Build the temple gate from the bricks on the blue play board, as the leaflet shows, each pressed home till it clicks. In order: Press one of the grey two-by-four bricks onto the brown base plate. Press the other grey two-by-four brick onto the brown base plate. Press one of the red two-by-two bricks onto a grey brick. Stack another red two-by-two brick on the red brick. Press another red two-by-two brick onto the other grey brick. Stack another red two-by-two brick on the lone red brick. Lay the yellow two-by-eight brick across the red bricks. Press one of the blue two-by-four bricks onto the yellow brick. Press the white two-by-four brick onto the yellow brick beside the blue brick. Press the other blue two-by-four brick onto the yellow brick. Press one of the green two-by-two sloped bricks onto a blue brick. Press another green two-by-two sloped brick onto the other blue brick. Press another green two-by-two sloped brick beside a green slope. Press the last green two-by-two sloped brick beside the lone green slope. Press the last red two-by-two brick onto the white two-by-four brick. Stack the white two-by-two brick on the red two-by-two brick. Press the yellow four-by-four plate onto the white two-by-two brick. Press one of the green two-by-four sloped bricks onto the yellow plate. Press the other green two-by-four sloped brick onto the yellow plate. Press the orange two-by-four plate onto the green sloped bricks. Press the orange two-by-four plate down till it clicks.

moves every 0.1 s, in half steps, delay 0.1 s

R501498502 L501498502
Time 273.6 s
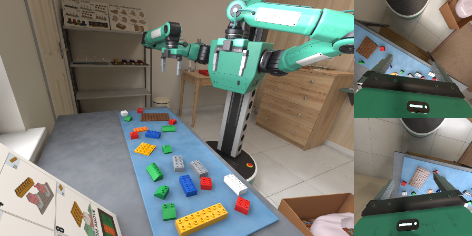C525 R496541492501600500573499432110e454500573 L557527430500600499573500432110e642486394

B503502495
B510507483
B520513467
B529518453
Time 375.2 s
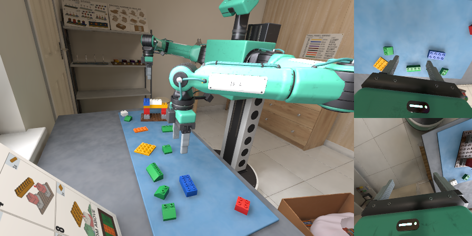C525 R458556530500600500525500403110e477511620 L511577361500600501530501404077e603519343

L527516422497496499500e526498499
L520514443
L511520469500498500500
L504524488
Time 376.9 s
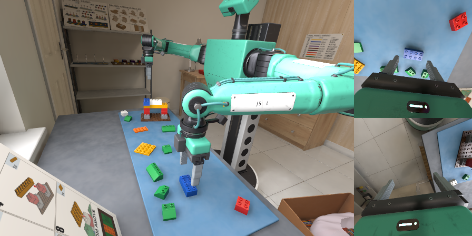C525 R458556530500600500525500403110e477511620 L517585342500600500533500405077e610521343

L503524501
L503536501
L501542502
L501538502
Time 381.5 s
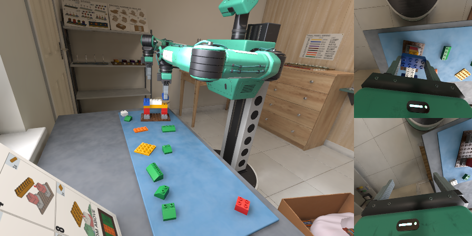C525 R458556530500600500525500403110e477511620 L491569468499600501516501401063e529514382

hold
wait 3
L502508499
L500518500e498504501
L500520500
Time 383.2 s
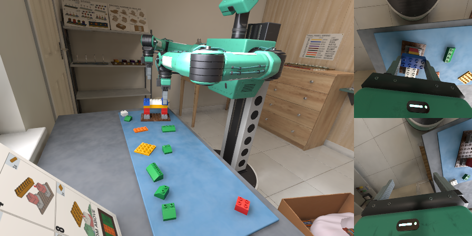C525 R458556530500600500525500403110e477510620 L490576468499600501516501401063e528517382

L505498497
L506498498
L507498503
L503498505
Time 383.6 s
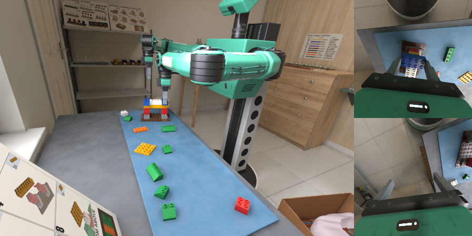C525 R458556530500600500525500403110e477510620 L490576467499600501516501401063e529517382

L499498503
L499500498500500500500
L499500496
L502502496
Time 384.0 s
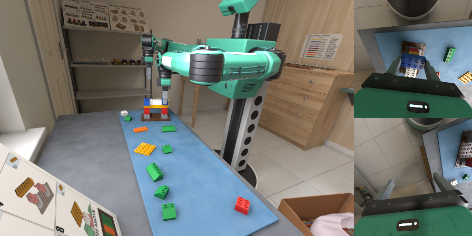C525 R458556530500600500525500403110e477510620 L490576468500600500517501401063e528517382

L503506498
L503514498
L505522497
L505520497
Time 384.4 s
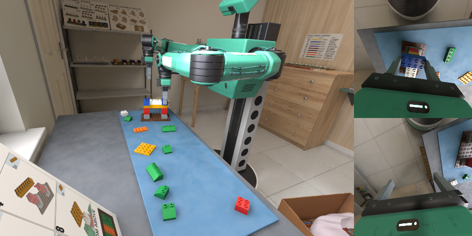C525 R458556530500600500525500403110e477510620 L490577468499600501517501401063e528518382

hold
hold
L503508498
L502502499500500500500
L502500499
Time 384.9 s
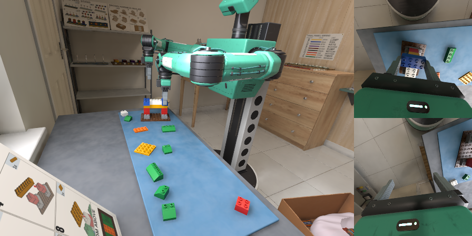C525 R458556530500600500525500403110e477510620 L490577468499600501517501401063e528518382

L502500499500500500511
hold
hold
hold
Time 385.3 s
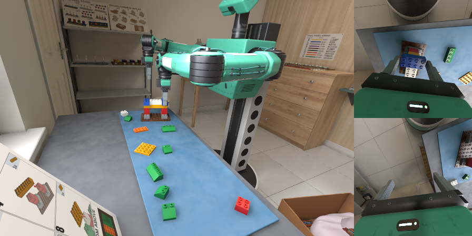C525 R458556530500600500525500403110e477510620 L490577468499600501517501401074e528518382

L504494499
L504480499
L502464499
L503442493500504500500
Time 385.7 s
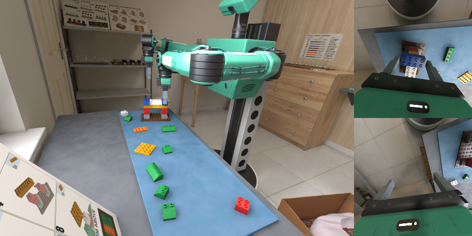C525 R458556530500600500525500403110e477510620 L490574468499600500517501401074e528517382

L503428483500508500500
L507436467500514500500
L508454451500522500471e531476467
L511478430500532500500e544492454
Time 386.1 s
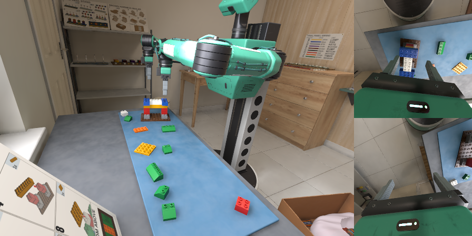C525 R458556530500600500525500403110e477510620 L491561462499600500508500400074e531510379

L513494412500540500500e560504438
L515510396500546500500
L516520391500552500500
L517524388500552500500
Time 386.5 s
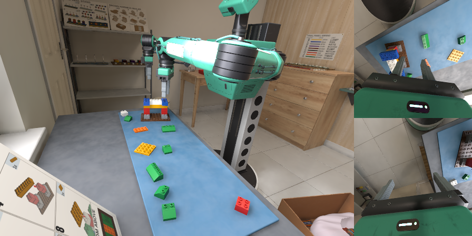C525 R458556530500600500525500403110e477511620 L493561442499600501476500403045e544511366

L517524388499552498500
L517524388499552498500
L517524388500552500500e580514458
Re497504495 L517522388498552501500e577506463
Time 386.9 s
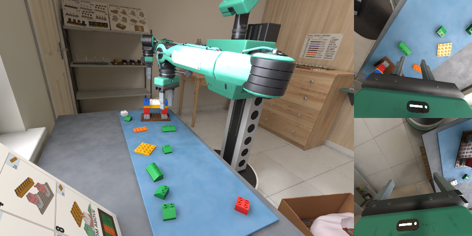C525 R458556530500600500525500403110e477511620 L496566417500600501440501420045e562516354

L516522391498552501500
L514528402500548500500
L512532417500540500500
L509546438498528501500
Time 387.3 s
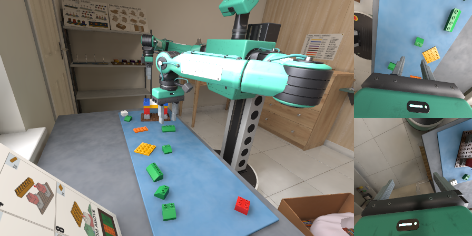C525 R458556530500600500525500403110e477511620 L498572394500600501415501448045e579519347

L506556462498518501500
L504552481
L503538493498502501500
L502520499
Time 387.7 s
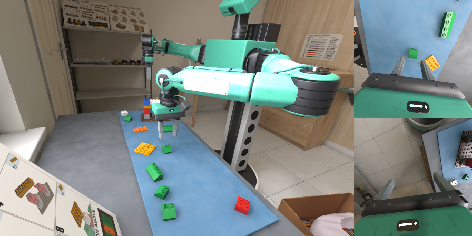C525 R458556530500600500525500403110e477511620 L499584386500600500409500458045e584524346

hold
L501498502500500500500
hold
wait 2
L501498502e496492501
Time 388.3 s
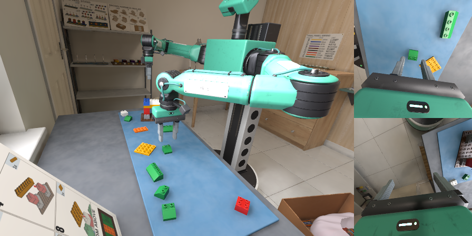C525 R458556530500600500525500403110e477511620 L499586386500600500409500459045e584525346

L499498503
hold
hold
hold
L501510502
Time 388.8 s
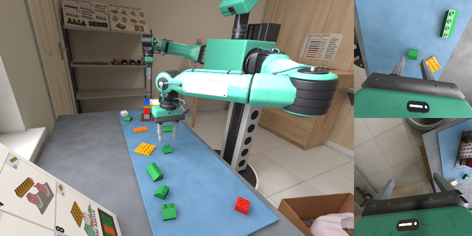C525 R458556530500600500525500403110e477511620 L499585386500600500409500459045e584524346

L501524502500502500500
L501536502
L499542503
L501538502
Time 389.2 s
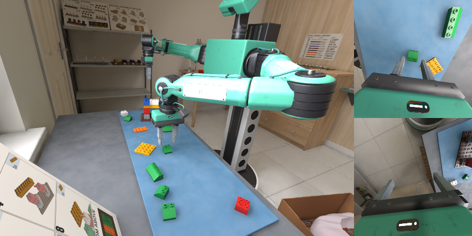C525 R458556530500600500525500403110e477511620 L499591387500600500409500459045e583526346

L503528501
L501514502
L501504502500500500474
hold
